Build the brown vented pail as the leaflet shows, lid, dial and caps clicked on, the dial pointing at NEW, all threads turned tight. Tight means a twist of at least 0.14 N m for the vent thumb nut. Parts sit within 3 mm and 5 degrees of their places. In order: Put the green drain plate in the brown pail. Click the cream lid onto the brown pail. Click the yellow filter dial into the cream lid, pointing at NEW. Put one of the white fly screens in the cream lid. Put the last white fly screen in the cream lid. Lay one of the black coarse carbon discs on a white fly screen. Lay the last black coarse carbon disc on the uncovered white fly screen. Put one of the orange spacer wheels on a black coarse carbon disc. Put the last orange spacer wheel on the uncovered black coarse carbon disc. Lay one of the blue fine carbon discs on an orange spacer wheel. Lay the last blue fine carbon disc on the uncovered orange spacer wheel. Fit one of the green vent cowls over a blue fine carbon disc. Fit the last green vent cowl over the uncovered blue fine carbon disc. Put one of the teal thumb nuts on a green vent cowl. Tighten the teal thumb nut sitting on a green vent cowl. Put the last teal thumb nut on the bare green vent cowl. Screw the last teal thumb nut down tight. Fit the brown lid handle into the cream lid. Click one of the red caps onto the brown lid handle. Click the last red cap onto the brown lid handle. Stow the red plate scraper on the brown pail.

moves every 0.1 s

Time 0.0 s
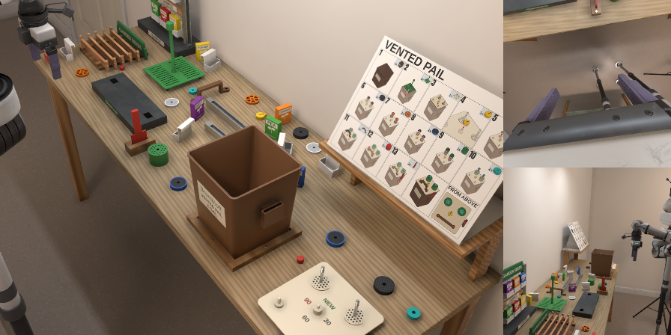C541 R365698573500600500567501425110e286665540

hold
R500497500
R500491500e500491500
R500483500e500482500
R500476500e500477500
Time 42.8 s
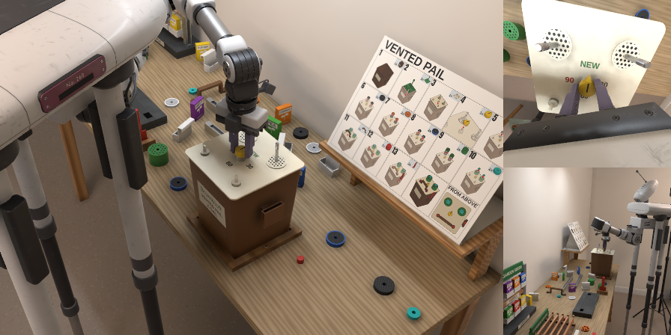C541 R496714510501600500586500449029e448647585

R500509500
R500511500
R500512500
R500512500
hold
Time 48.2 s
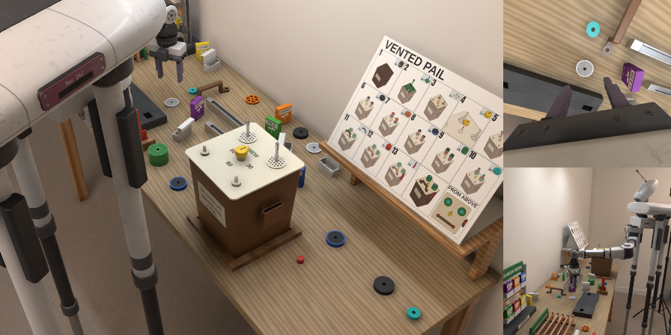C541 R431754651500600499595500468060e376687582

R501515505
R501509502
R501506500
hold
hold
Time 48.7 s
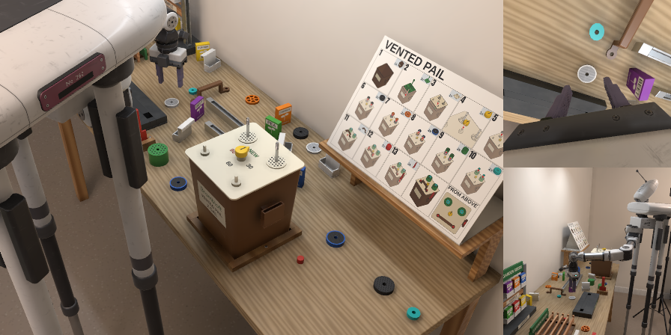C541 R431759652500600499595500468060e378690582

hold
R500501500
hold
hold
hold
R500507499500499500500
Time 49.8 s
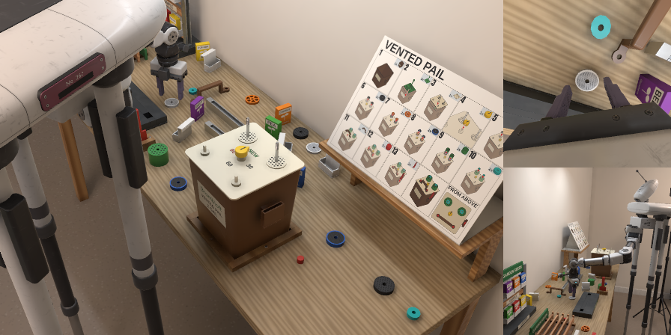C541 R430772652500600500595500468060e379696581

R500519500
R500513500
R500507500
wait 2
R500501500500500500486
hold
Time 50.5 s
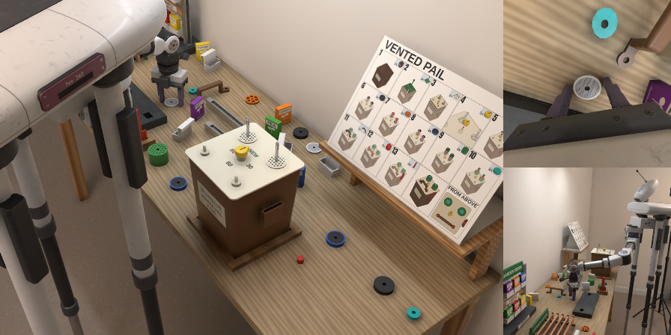C541 R430778652500600500595500468060e380699581

hold
hold
hold
hold
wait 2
R501491500
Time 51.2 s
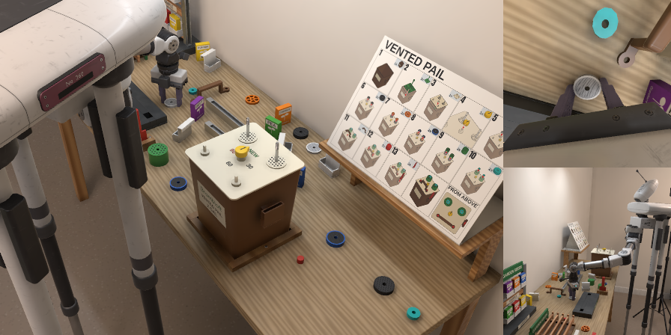C541 R430778652500600500595500468048e380699581

R501480500
R500464500
R500453498e491481500
R504450492
R510453483499501500500
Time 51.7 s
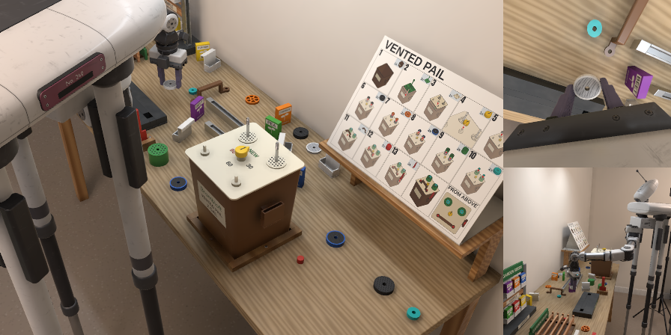C541 R432756649500600501595500468048e376690581

R516459470499502500500
R522466459500503500500
R525472453500503500500
R526474451499503500500
R527474451499504500500
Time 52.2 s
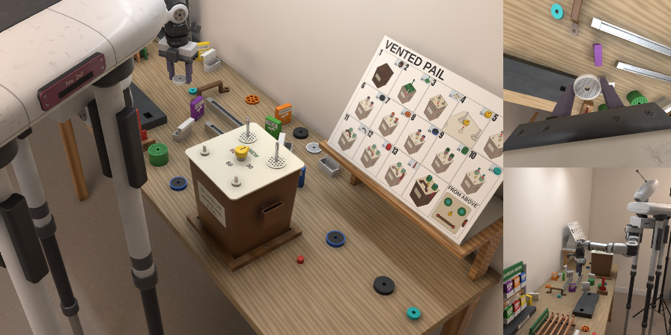C541 R444739627500600501593501463048e370681578

R527473451499504500500e501493501
R527474451499504500500e504494503
R527474451499504499500e507489505
R527474450499505500500e509486507
R527474450499505500500e515488510
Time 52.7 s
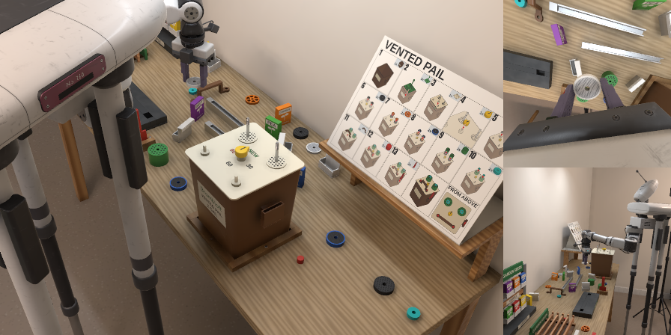C541 R459725601499600501590501455048e372675580

R528473451499505500500
R527474451499505500500
R527474451499505500500
R527474451499504499500
R527474451499504499500
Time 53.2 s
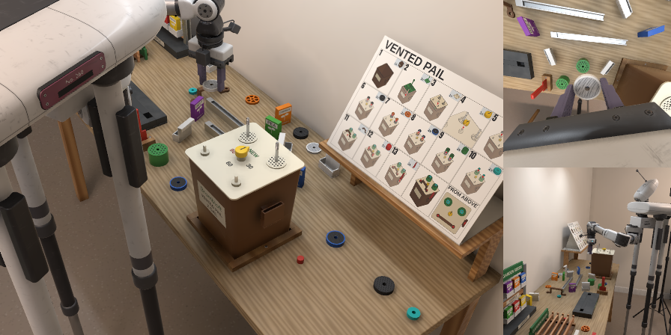C541 R474711575500600501586500448048e385667587

R527474451499505500500
R527474451499505500500
R527475450499504500500
R528478449499503500500
R528481450500503500500
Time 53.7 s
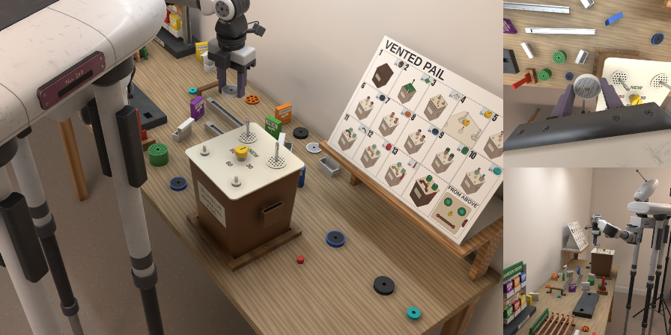C541 R489698548499600500581501442048e409654591

R526485453500503500500
R523491458499503499500
R517501469
R511509481499501500500
R505512491
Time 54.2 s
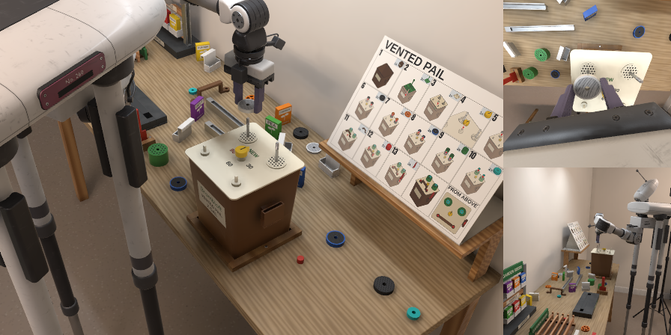C541 R499697531500600500579500439048e431647590

R502511497
R500507500
R500504500
hold
hold
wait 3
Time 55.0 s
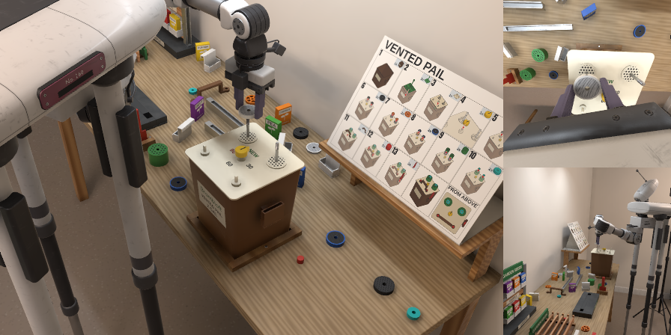C541 R499700531500600499579500439048e432648590

R499504501
R498507501
R498509500
R499510500
R500512500
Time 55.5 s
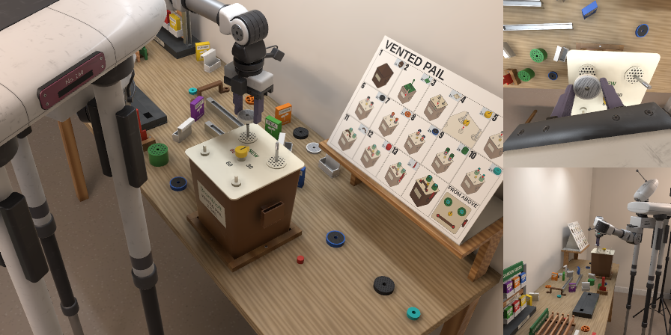C541 R498704531500600499579500439048e432650591

R500514500
R500518500
R500521500
R500522500
R500521500
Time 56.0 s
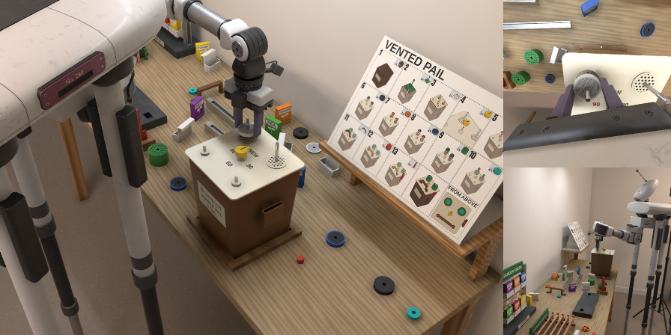C541 R498715531500600499579500439048e432654592

R500515500
R500507500
R500502500
hold
hold
R500500500500500500512
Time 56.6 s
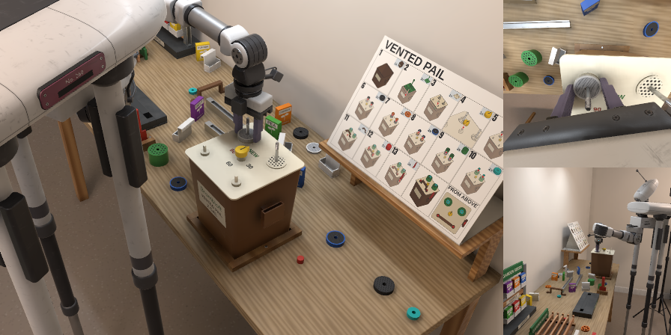C541 R498718531500600499579500439048e433656592

hold
hold
hold
R501498500
R500490500
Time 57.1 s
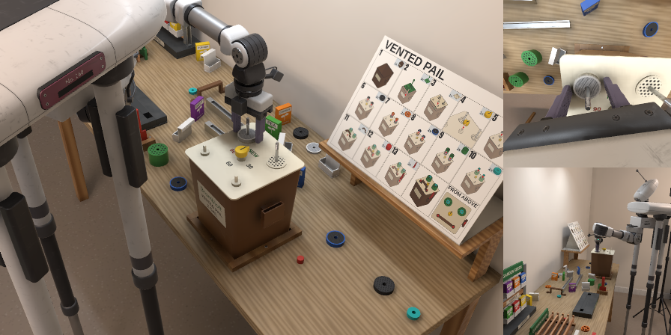C541 R499717531500600499579500439060e433656592

R500480500
R501468501
R503461504
R509465511500501500500
R516475520501501500500
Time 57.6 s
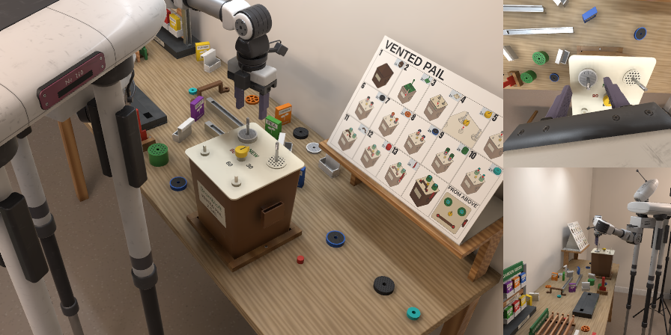C541 R501700534500600500579500438060e432650590

R525489532501502499500
R533502541501503499500
R535517544501504499500
R534529542502504499500
R531537539502504499500
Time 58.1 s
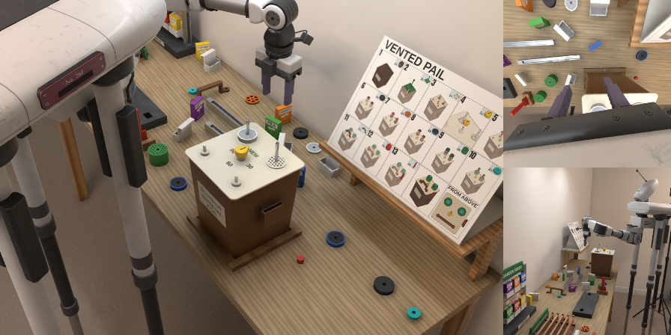C541 R518706556501600501575500434060e435655591

R530541537502504498500
R529543536502504498500
R529544536502504498500
R529544536501504498500
R529543536501503498500
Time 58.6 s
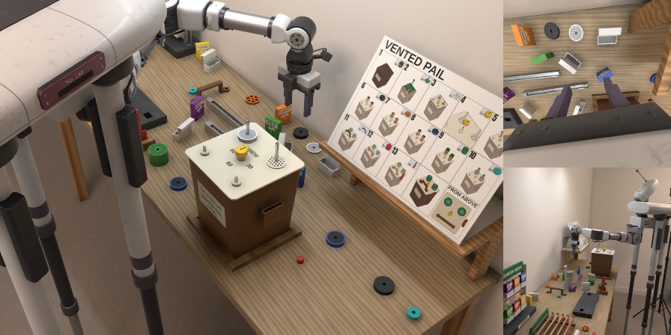C541 R533729576503600503570500429060e442667592

R530543536502503499500
R529543535502503499500
R528543534502503498500
R525542531501503498500
R518536521501502499500
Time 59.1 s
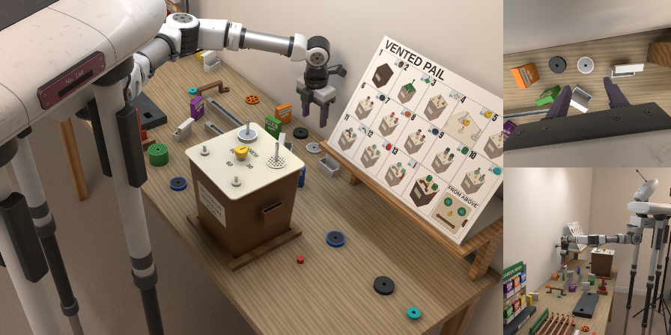C541 R546751594505600504566500425060e454679588

R510529511
R504520504
R501513501
R501507500
R500504500
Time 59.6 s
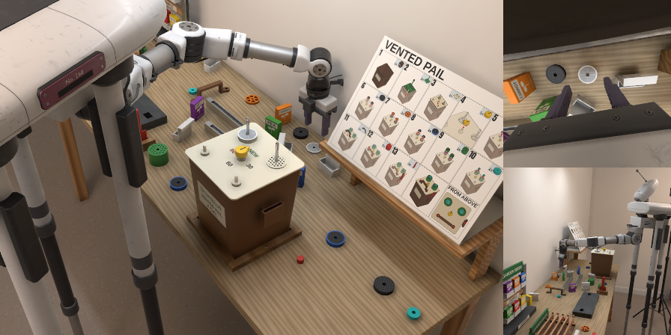C541 R548759596505600505566500425060e457684586

R500502500
hold
hold
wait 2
R500512500
R500524500
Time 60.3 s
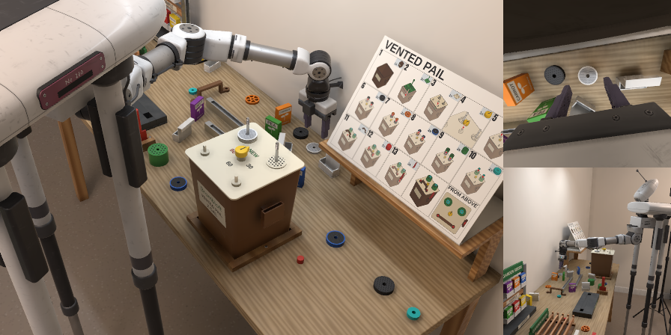C541 R548763596505600505566500425060e458685586

R500535500
R500538500
R501531500
R500520500
R500510500
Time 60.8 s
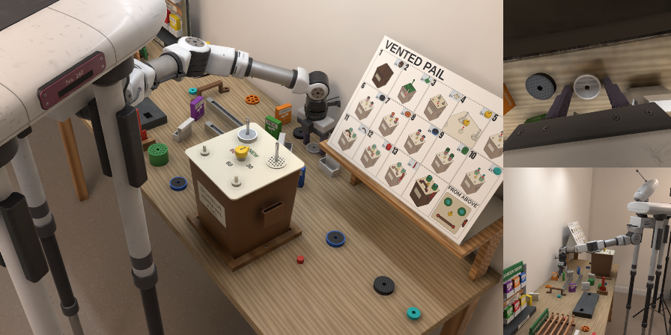C541 R548778596505600505566500425060e460694583

R500503500
hold
hold
R500501500500500500486
hold
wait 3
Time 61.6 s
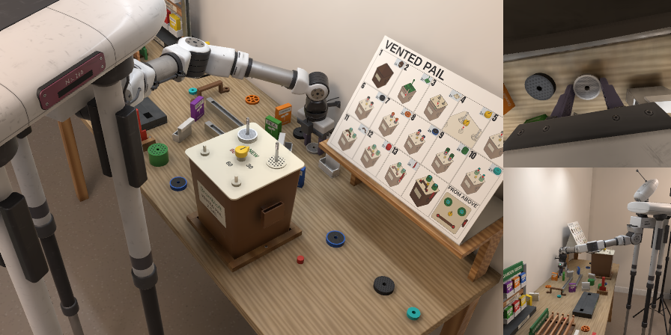C541 R548778596505600505566500425048e460694583

hold
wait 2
R500491500
R500478500
R500461500
R498450498
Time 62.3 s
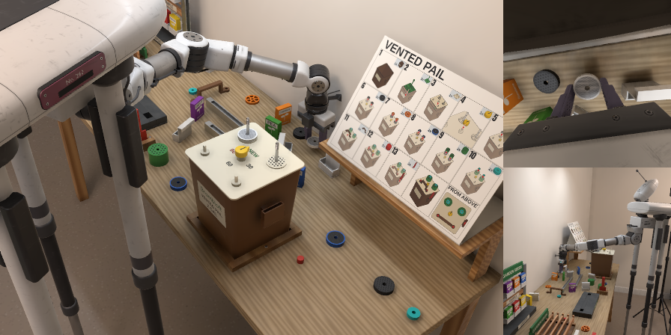C541 R548769596505600505566500425048e459689585

R492444493
R485444485499501500500
R476449477e472476512
R470454469
R469457465500501500500
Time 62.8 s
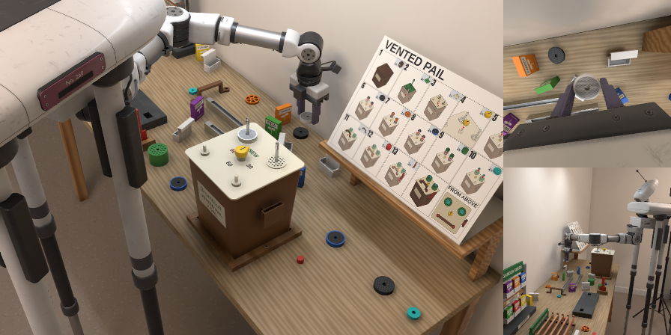C541 R539741586506600505565500424048e447675591

R470457463
R471457461499501501500
R474457460499501501500
R477457459499501501500
R479457457499502501500
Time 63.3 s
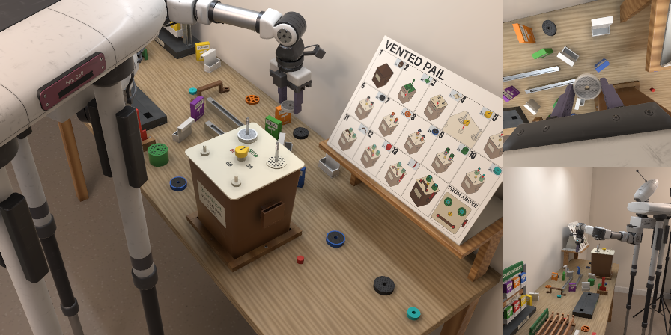C541 R524718565506600505564500423048e437661592

R481457456
R483458454499501500500
R486464449499501500500
R488472443499502501500
R492481439
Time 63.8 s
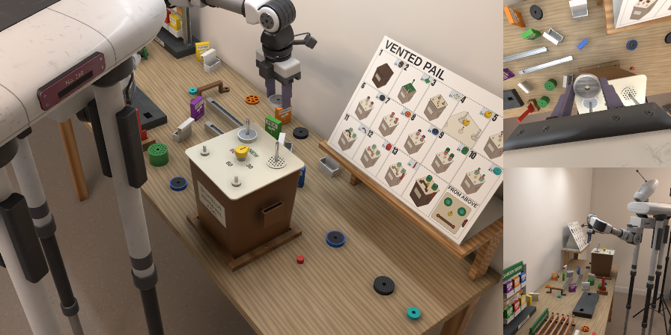C541 R516698539506600504562500421048e441648588

R495488438
R498493441499501500500
R500496448
R501504462
R502512477
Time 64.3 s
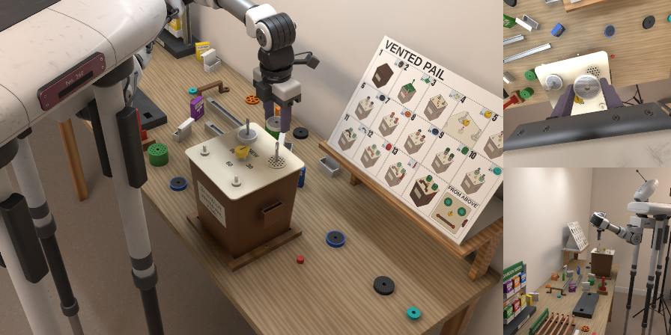C541 R516695511506600504561500420048e458641579

R501513490
R500510497
R500507500
R501504500
R501502500
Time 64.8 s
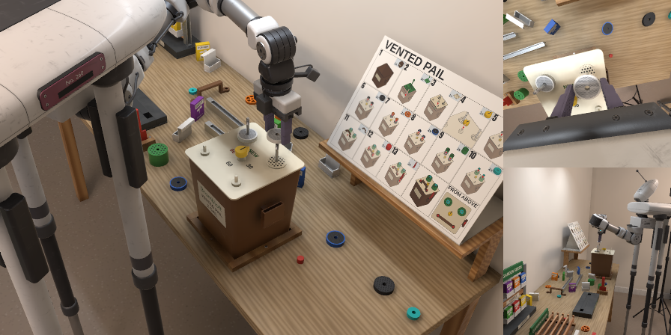C541 R516700508506600504561499421048e461642579

R500501500
hold
hold
hold
R500503500
R500506500
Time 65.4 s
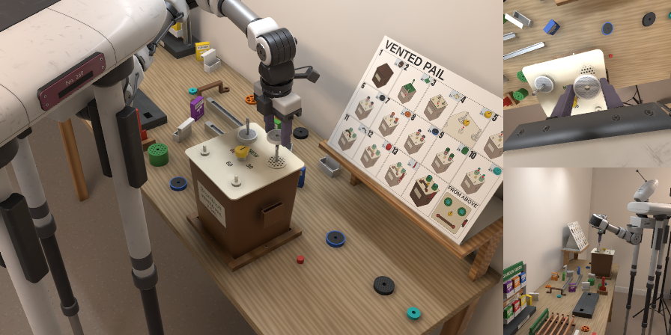C541 R516701508506600504561499420048e461642579

R500509500
R500510500
R500512500
R500514500
R500517500
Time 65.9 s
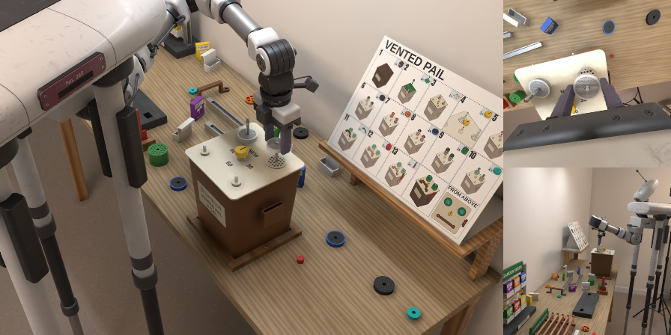C541 R516707508506600504561499420048e462645579

R500520501
R500523500
R500522500
R500515500
R500507500
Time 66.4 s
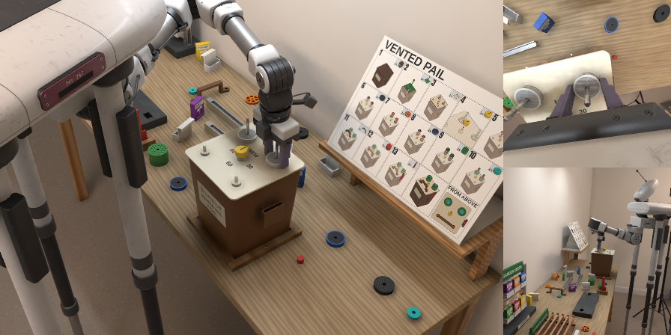C541 R516717508506600503561499420048e463649580

hold
hold
R500500501500501500512
hold
R500500500500500500500
hold
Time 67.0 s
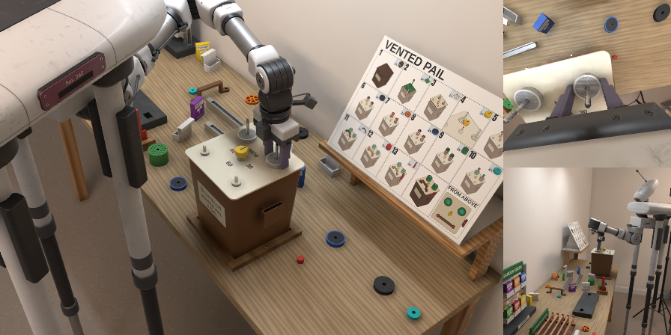C541 R516717508506600503560499420055e463650580

hold
hold
R500498500
R500491500
R500481500
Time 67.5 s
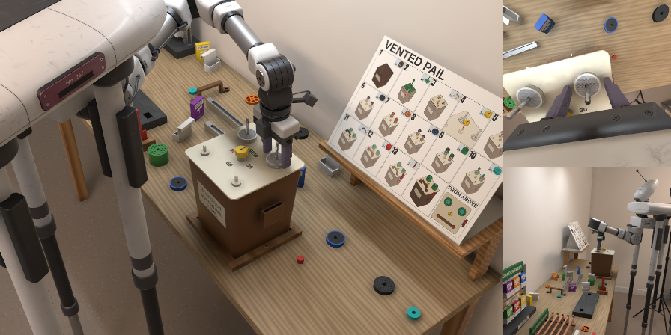C541 R516715508506600504560499420060e463649580

R501469499
R503462498
R510465493
R519473488500501500500e519498487
R531485480501502500500e535511481
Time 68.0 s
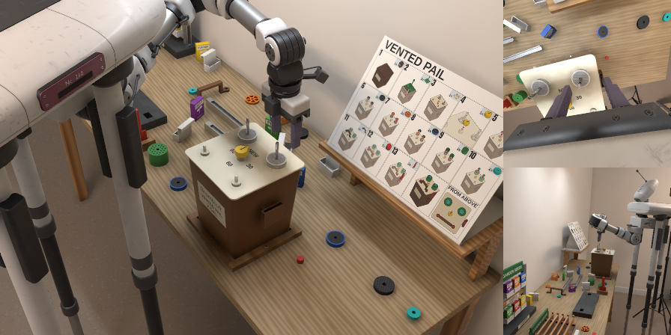C541 R522698504506600503559499420060e466643576

R541497473501503500500
R546506468501504499500
R547514467501504498500
R545524470501504498500
R542532472501504498500
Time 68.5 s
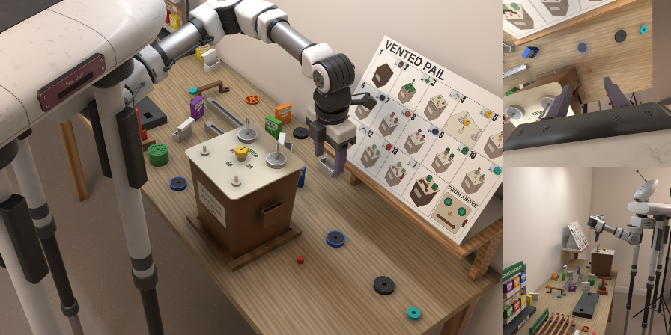C541 R547705489507600505554500416060e488648559

R540536473500504498500
R540538474500504498500
R540539474501504498500
R539539474501504498500
R539539474500504498500
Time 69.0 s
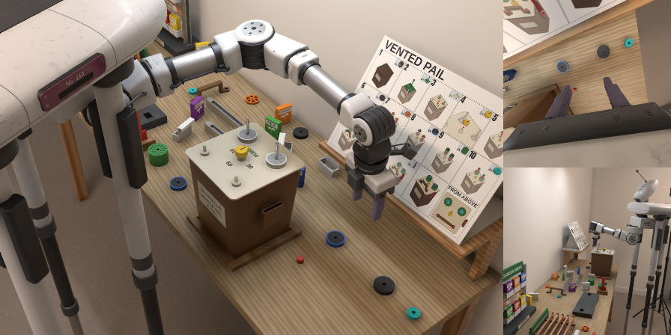C541 R568725475509599506547501412060e503660540

R538539475500504499500
R534538478500503499500
R527537482501502498500
R517534489
R508529495
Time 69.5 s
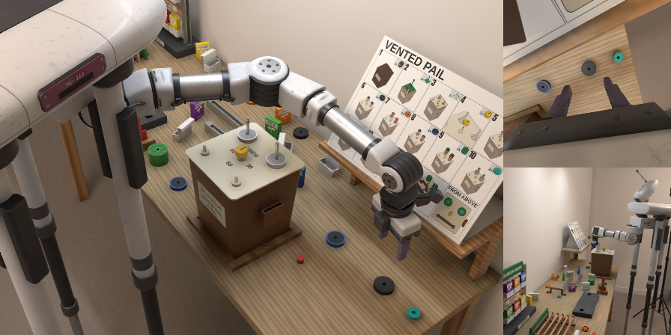C541 R582744465510599506544501410060e510673522

R503521500
R500514501
R500507500
R500504500
R500502500
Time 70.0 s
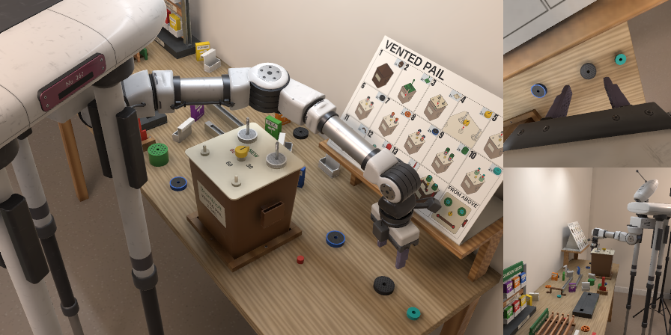C541 R582749466511599506544501410060e510676521

hold
hold
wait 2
Re501495499
R500501500
Re501475492
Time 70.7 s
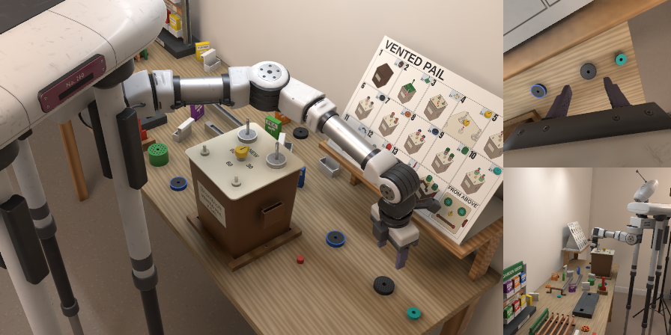C541 R582750466511599506544500410060e510675520

Re500466489
Re499470489
Re499477488
Re498476486
Re498479485
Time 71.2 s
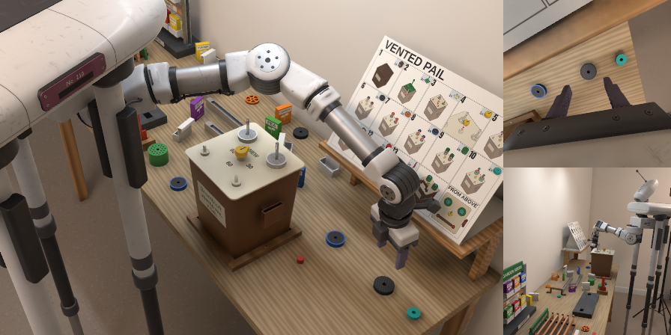C541 R582750466511599506544500410060e510660514

R500499500
R500499500
hold
hold
R501511500
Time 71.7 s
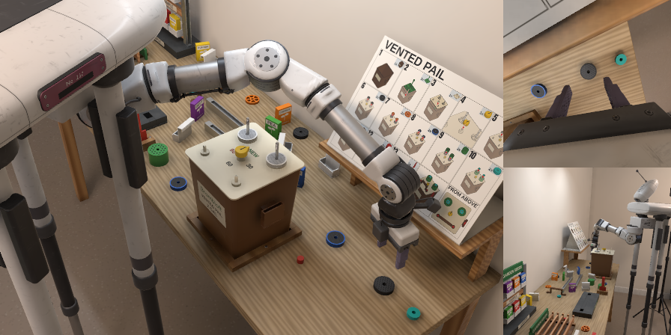C541 R582750466511599506544500410060e509657512

R502523500e502520502
R502536501499500500500e504527500
R503543501e504532496
R502544500e503535495
R500541500
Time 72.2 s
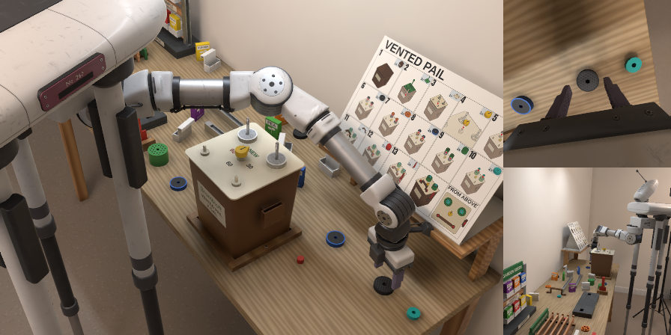C541 R583770466511599505544500410060e511672510

R500530500
R500520500
R501509500
R500503500
hold
hold
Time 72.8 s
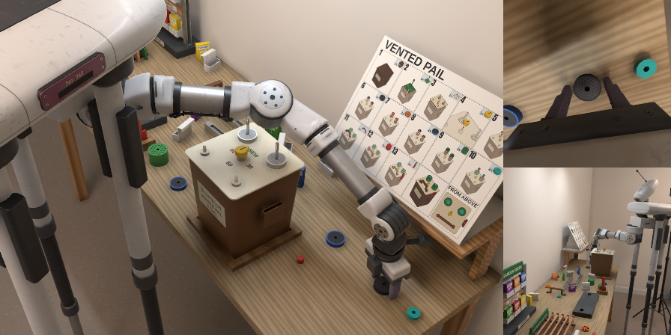C541 R583778466511599505544500410060e511679508

R500500500500500500486
hold
hold
hold
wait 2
R500490500500500500497
